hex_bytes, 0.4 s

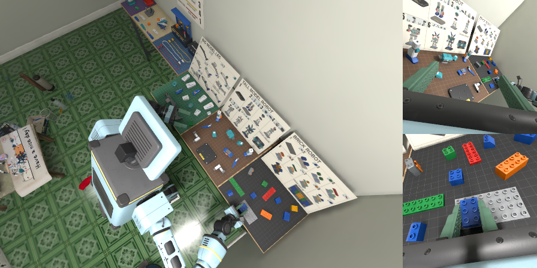R 211 1196 -37, 67 61 44, 55 0 -84, 30. L -122 972 455, 94 25 -23, -10 -43 -90, 110. Base. Camera 1223, -3 94 35, 100 4 0

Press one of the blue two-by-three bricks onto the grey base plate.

8098007F98008008009D7800800800800800800000800800800
